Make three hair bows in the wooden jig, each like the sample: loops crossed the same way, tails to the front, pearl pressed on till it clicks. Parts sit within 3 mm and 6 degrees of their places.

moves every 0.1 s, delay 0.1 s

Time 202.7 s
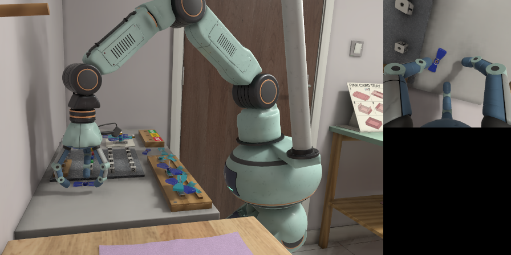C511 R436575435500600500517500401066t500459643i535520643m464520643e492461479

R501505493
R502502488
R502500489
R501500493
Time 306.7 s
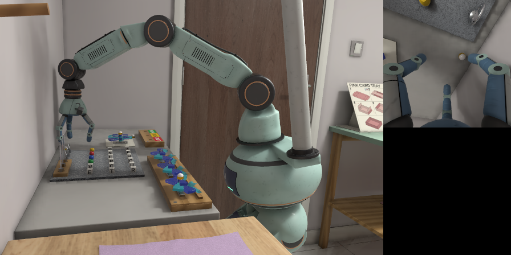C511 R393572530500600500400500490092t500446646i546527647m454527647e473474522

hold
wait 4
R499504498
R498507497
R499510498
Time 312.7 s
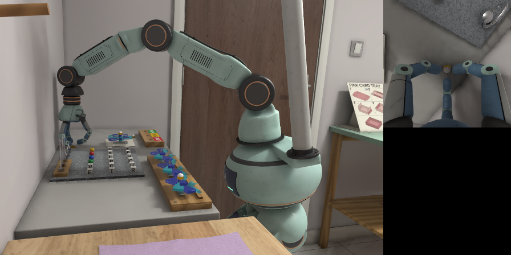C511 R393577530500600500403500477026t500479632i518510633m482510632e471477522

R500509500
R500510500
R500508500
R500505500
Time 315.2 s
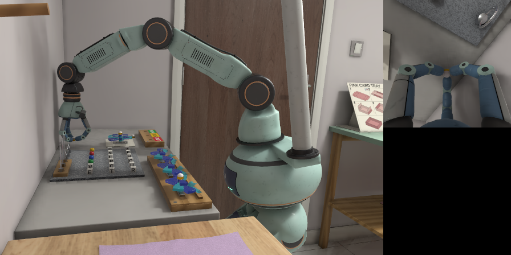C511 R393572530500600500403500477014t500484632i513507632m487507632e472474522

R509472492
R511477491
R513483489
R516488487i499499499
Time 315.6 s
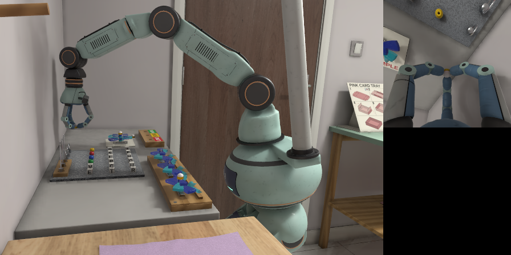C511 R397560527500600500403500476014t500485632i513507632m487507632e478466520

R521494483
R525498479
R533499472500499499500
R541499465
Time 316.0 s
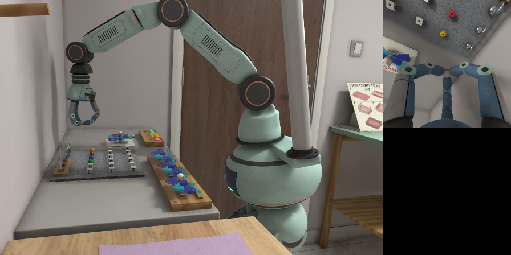C511 R406557520500600500403500476014t500485632i513507632m487507632e484457516

R547500461500499500500
R549500460
R550500459499499499500
R549500460499499499500m500499501
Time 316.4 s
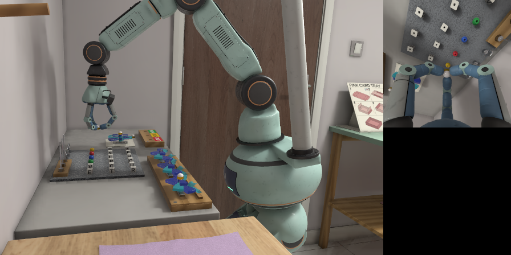C511 R426557505499600501403499475014t500485632i513507632m487507632e498445510

R549500459
R549500459500499499500
R550500458
R550500458499499499500m502500499
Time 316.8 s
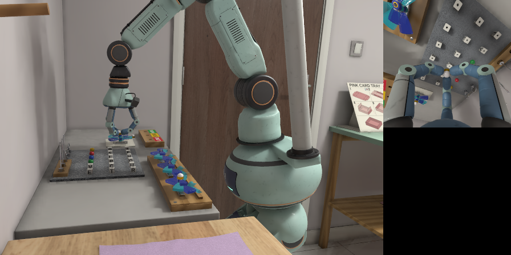C511 R447557488499600501404500473014t500485632i513507632m487507633e511437506

R548500460
R547500461499499499500
R545500463m501499499
R539501467
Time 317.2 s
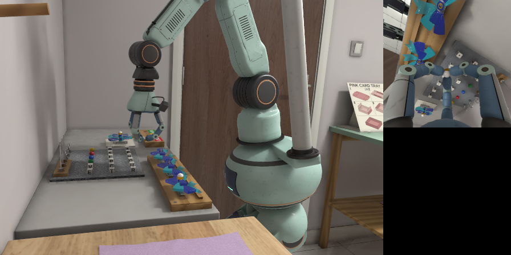C511 R469557471499600501404500472014t500485632i513507632m488507633e521432504

R532503472
R527506477
R519511483
R512514489
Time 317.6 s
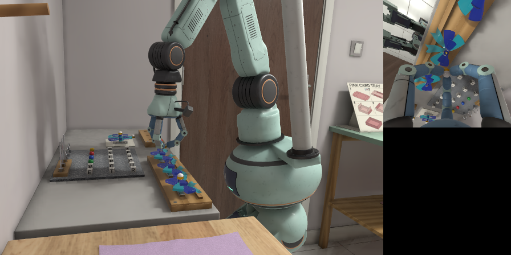C511 R485558459500600501404500472014t500485632i513507632m488507632e525431502

R505512495
R501508498
R500504500500499500500
hold
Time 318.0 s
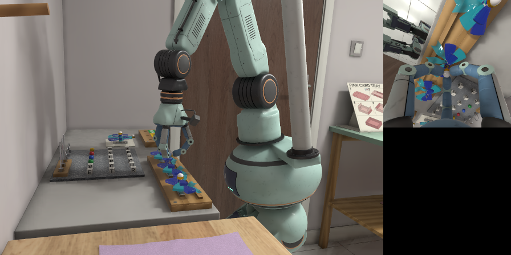C511 R488563457500600500404500472014t500485632i513507632m488507632e523433499

Ri499499500
hold
hold
hold
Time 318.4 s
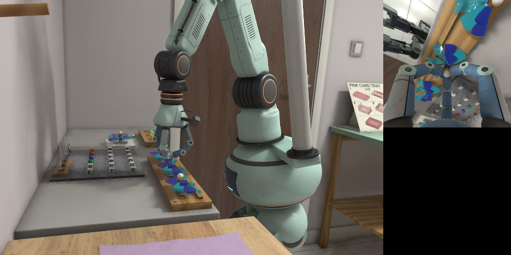C511 R488564457500600500404500471013t500485632i513507632m488507632e522433499

hold
R500503500
R500505500
R500506500
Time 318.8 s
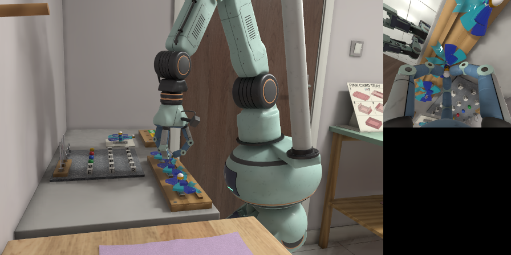C511 R488564457500600500404500471013t500485632i513507633m488507632e522433499

R500506500
R500505500
R500504500
hold
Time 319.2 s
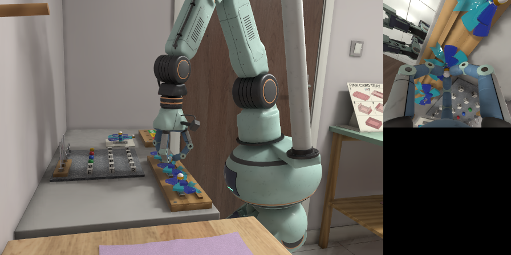C511 R488566457500600500404500471013t500485632i513507633m488507632e521434497

R500501500
hold
hold
hold
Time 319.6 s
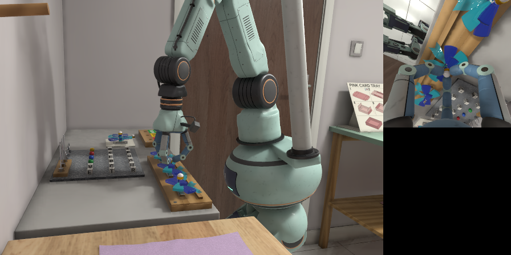C511 R488567456500600500404500471013t500485632i513507633m488507632e520434497

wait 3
Ri499500500m501500500
Rt500498500i502501500m498501500
Rt500497500i503502500m497502500
Rt500497500
Rt500499500i502501500m498501500
Ri501501500
Rm499501500
R500498500
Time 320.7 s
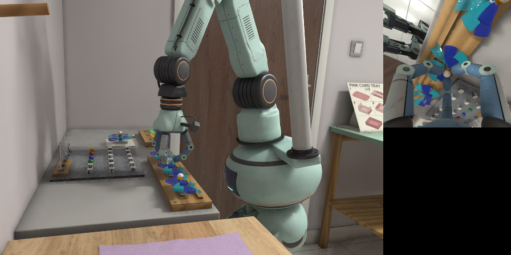C511 R488567456500600500404500471020t500482632i516509633m485509632e520434497

R500495500
R500493500t500505500i496498500m504498500
R500492500
R500493500i496498500m504497500
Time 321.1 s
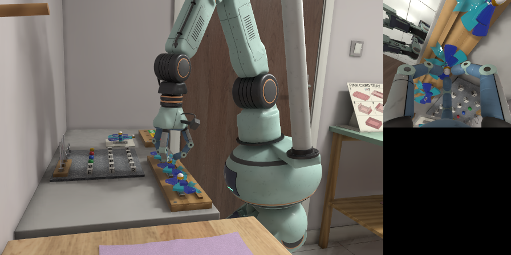C511 R488565457500600500404500471017t500484632i514508633m486509633e521434498

Rt500501499i497498498m503498498
Rt500508495i489493492m511494492
Rt500501499i497498498m503498498
Rt500507496i490494493m510494493
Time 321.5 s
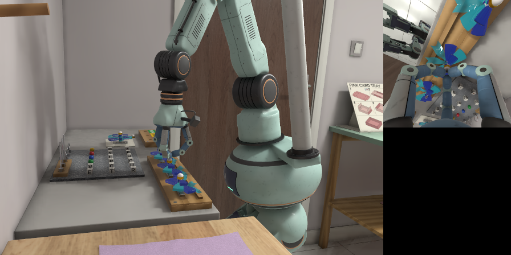C511 R488563457500600500404500471002t500490630i507504629m493504629e522433499

Rt500501503i499500504m501500504
hold
Rt500502503i498501503m502500503
Rt500504500i496499500m504498500
Rt500504497i494497496m505497496
R500502500t500503498i495498497m504498497
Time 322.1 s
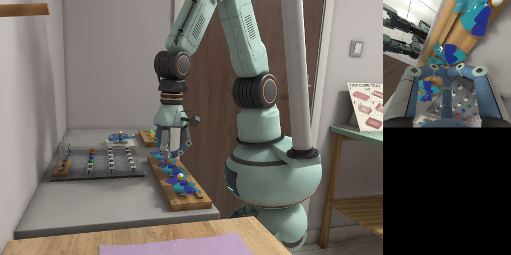C511 R488564457500600500404500471000t500492634i507504634m493504634e522433499

R500504500m504497497
R500505500i495498497
R500507501t500511492i485492488m514492488
R500508501t500519484i476486475m523486475
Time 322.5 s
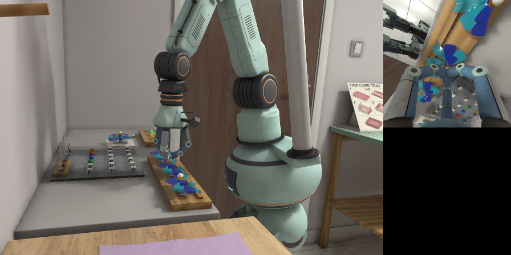C511 R488564456500600500404500471000t500492633i507504633m494504633e522433498

R500509501t500523479i472484466m527484467
R500510501t500521481i472485468m526484469
R501512501t500521482i473485469
R501514501m526484470
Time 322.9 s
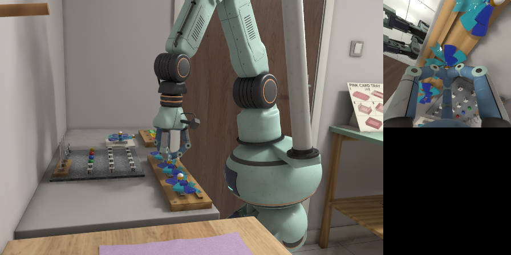C511 R488565456500600500404500471000t500494631i506503631m495503631e521434498

R500515501
R500516501i473485470
hold
hold
R501510501
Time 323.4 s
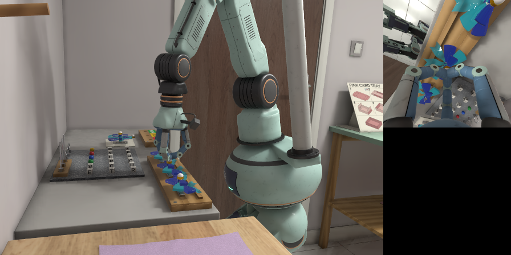C511 R488565456500600500404499471000t500494630i506503631m495503630e521434498

R501505501t500520483i473485471m526485471
R500501501t500515488i479488480m520488480
R500498501t500502497i493497494m506496494
R500498501t500487502i510506501m489506501
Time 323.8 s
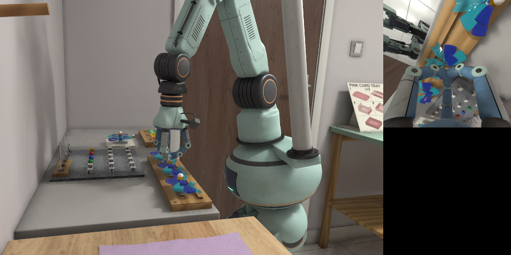C511 R488565456500600500404500471000t500494631i506503631m495503631e522434498

Rt500486502i512508501m488507501
hold
Ri506504501
Rt500499500
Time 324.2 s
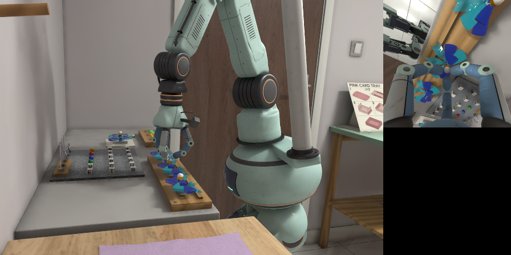C511 R488564457500600500404500471020t500481633i515509632m485509632e522433499

hold
R500503500
R500506500
R500507500
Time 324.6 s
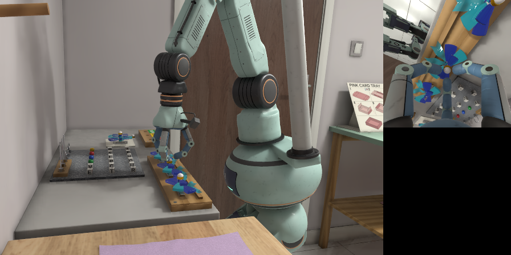C511 R488565457500600500404500471024t500480633i517510632m483510632e522433498

R500505500
R500503500
R500502500
hold
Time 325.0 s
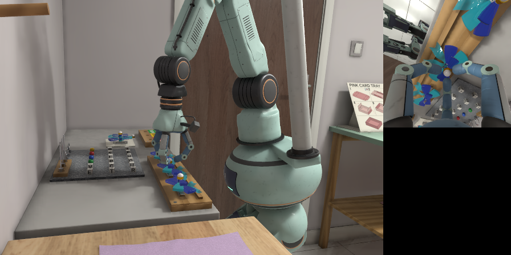C511 R488567457500600500404500471024t500480633i517510632m483510632e520434497

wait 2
Rt500502499i498499499m501499499
hold
R500500499t500506500i496498501m504498501
Ri497498501m503498501
Ri496498501m503498501
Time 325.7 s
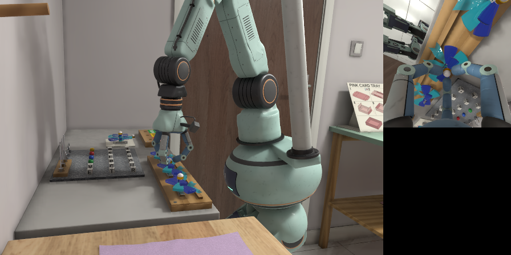C511 R488567456500600500404500471018t500484632i515509633m485509632e520434497

Rt500504500i495497500m504498500
Rt500504500m504498500
Rt500499500i499499499m501500500
Rt500500498i497498497m502499498
Rt500500498
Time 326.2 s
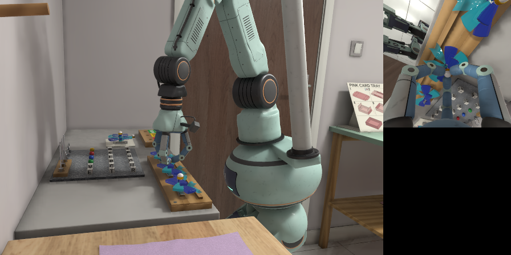C511 R488567456500600500404500471012t500487633i512507634m488507633e520434497

Ri498499498
hold
R500499500t500501500m501500499
R500498500
Ri498499499
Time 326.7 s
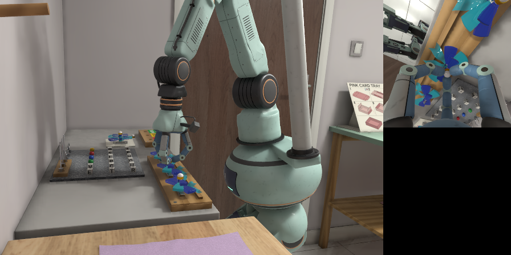C511 R488567456500600500404500471012t500486632i512507633m488507632e520434497

hold
Rm501499499
hold
hold
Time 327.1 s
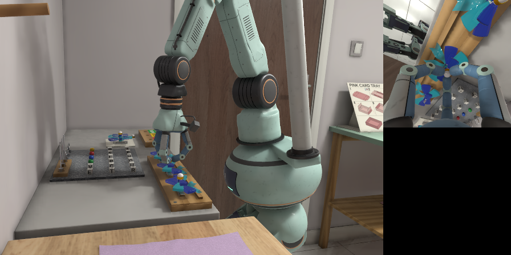C511 R488567456500600500404500471012t500486632i512507633m488507632e520434497

hold
hold
Rm502500500
hold
Rt500501499i499500500
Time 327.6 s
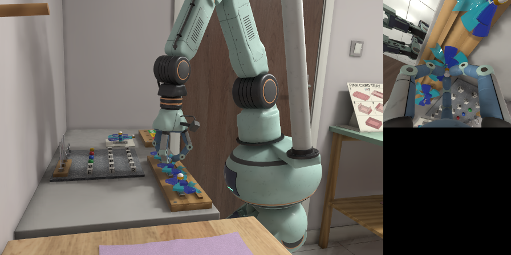C511 R488567456500600500404500471012t500486632i512507632m488507632e520434497

Rm501499499
hold
Ri498499499
R500501500
Rm501500500
